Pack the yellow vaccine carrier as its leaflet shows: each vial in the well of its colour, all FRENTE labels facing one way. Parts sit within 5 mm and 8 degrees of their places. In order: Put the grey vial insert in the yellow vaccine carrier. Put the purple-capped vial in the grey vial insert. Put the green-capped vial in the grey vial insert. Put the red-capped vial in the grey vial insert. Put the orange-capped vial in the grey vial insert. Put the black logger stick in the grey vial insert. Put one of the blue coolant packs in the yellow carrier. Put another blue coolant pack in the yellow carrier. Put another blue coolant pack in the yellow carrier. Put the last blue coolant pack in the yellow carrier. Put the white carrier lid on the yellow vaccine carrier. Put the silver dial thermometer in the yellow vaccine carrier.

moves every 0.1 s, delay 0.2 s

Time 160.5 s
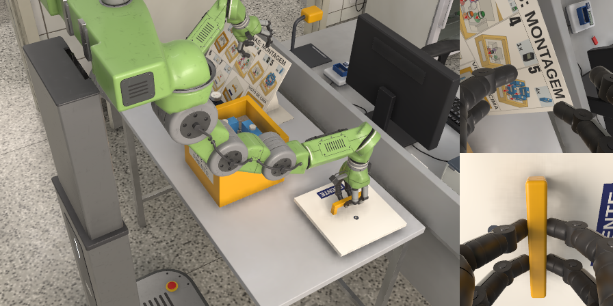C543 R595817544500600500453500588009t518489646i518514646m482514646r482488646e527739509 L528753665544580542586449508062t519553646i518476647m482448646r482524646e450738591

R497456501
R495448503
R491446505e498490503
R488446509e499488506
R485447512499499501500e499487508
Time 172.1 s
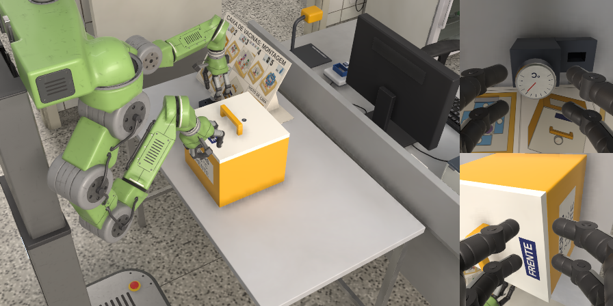C543 R487767551531584544421549463028t518478647i518522646m482522646r482478647e428749467 L491802664500600500453500588050t519533646i518467646m482466647r482533646e435731611

hold
L499505498499498500500t500498500i500502500m500502500r500498500
L498510496499495500500t500493500i500508500m500508500r500493500
L498513497t500488500i500512500m500512500r500489500
L499511498t500488500i500512500m500512500r500489500
L499507499t500488500i500512500m500512500r500489500
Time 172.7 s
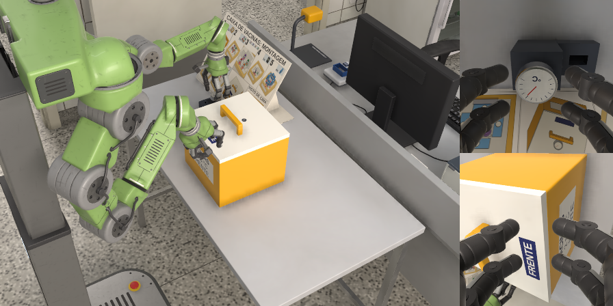C543 R487768552531584544421549463028t518478647i518522646m482522646r482478647e428749467 L491804664500600499450501587045t519531646i518469646m482469647r482531646e435731612

L499502499t500499500i500503500m500503500r500498500
Lt500497499i500507498m500507498r500494498
Lt500493497i500511496m500512496r500489496
Lt500491496i500511495m500512495r500487495
Li500510496m500511496r500488496
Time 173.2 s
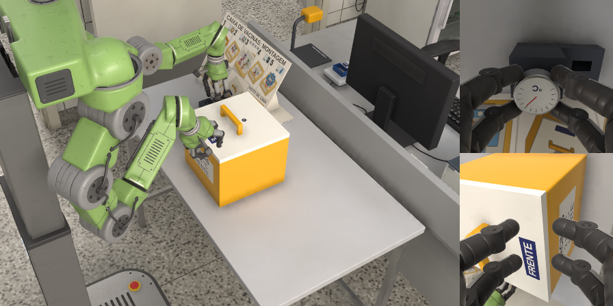C543 R487768551531584544421549463028t518478647i518522646m482522646r482478647e428749467 L491807664500600499449501586022t519519647i518481647m482480647r482521646e435732612

Lt499493497
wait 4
L499498499
hold
hold
hold
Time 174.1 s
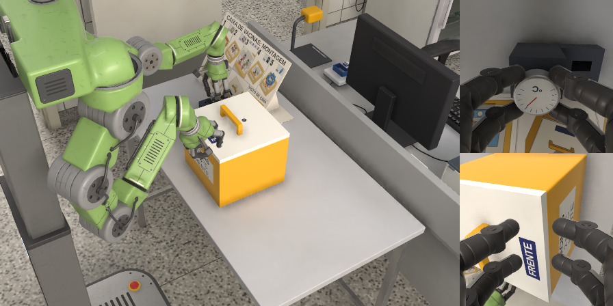C543 R487768552531584544421549463028t518478647i518522646m482522646r482478647e428749467 L491807664500600499449500586019t519518646i518483646m482482646r482519646e435732612

L499491498
L499481498
L499470498
Re500501501 L498464498e499488500
L499458498499500500500
L500456498
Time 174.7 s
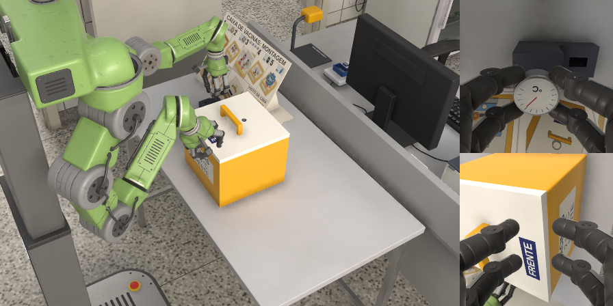C543 R487768552531584544421549463028t518478647i518522646m482522646r482478647e428749467 L491801664500600500449500586019t519518646i518483646m482482646r482519646e434731611

L501451496
L502446493
L504444486
L507446479500501501500
L510451470
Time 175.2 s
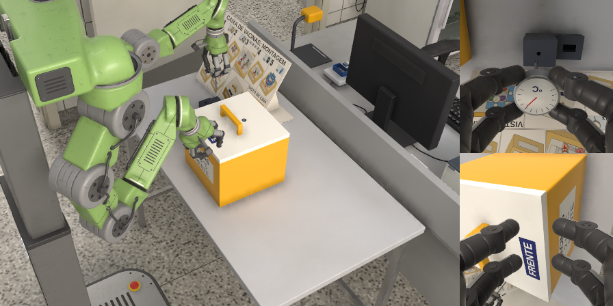C543 R487768552531584544421549463028t518478647i518522646m482522646r482478647e428750467 L491777662501600499449501586019t519518645i518483646m482482646r482519646e434724610

L513456463
L515465456
L517473451
L518482447499501501500
L518488446
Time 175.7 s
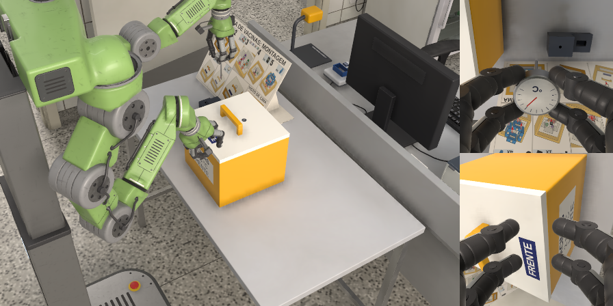C543 R487768551531584544421549463028t518478647i518522646m482522646r482478647e428750467 L496754647501600500450500587019t519518645i518483646m482482646r482519646e436714603

L519492445
L519494445
L519495445500501500500
L518497446
L517503449
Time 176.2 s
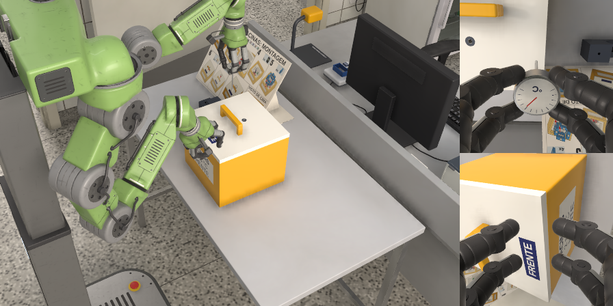C543 R487768551531584544421549463028t518478647i518522646m482522646r482478647e428750467 L506748620500600500451500587019t519518645i518483646m482482646r482519646e439711590

L515509455
L509515472
L503517488
L499512499
hold
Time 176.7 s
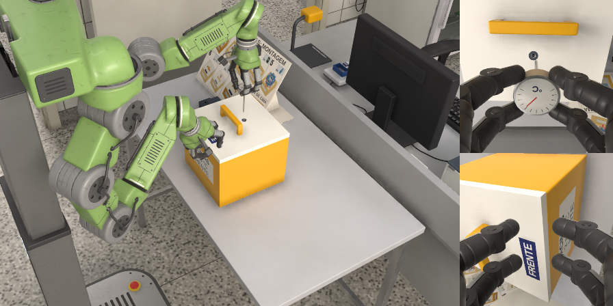C543 R487768551531584544421549463028t518478647i518522646m482522646r482478647e428750467 L514751596500600501451499587019t519518645i518483646m482482646r482519646e443715580

hold
hold
L499499499
L499501499
L499503499500501499500
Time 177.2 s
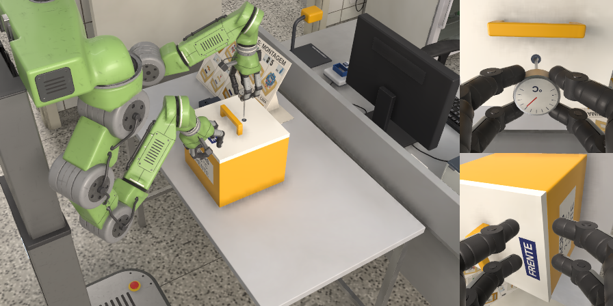C543 R487768551531584544421549463028t518478647i518522646m482522646r482478647e428750467 L514754596500600500451500587019t519518645i518483646m482482646r482519646e443718580

L498505500501501499500
L498505500501500499500e498503499
L498505500e498501499
L499505499e499501499
L499506499e499502500
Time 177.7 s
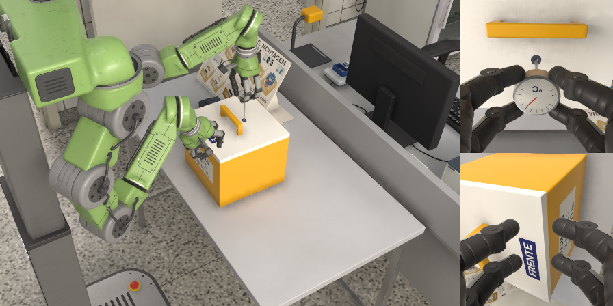C543 R487768551531584544421549463028t518478647i518522646m482522646r482478647e428749467 L514756596501600501452500588019t519518645i518483646m482482646r482519646e442719580

Re500501501 L499505499e498500500
hold
hold
L499499500
hold
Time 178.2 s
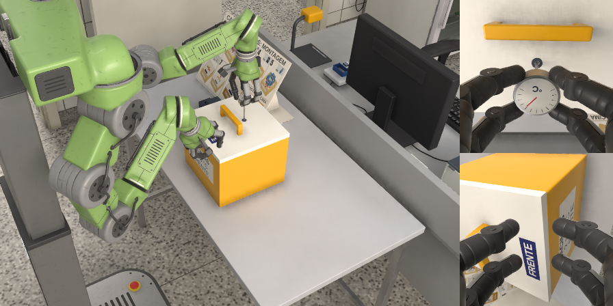C543 R487768551531584544421549463028t518478647i518522646m482522646r482478647e428749467 L514759596501600501452500588019t519518645i518483646m482482646r482519646e441720580

Re502508503 L499500500t500495498i500508497m500510496r500490496
L499504500t500496499i500507498m500508497r500491497
L499510500i500506498m500507497r500493497
L499515500t500497499i500505498m500506498r500494498
L498521500500500499500i500504499m500505498
L498524500
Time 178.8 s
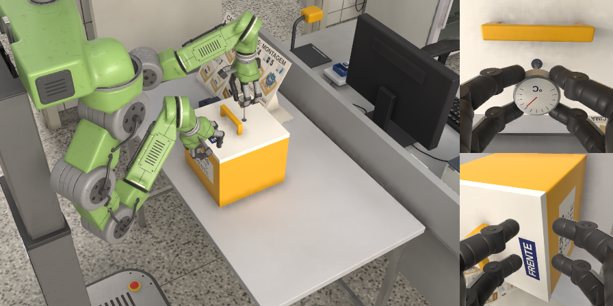C543 R487767551531584544421549463028t518478647i518522646m482522646r482478647e429751468 L514761596501600501452500588020t519518646i518482646m482482646r482519646e441722580

L499524500t499497499i500504499m500505499r500494499
L499524500501500499500r500495499
L499522500i500504499m500505499
L498518500t500498500
L499511500
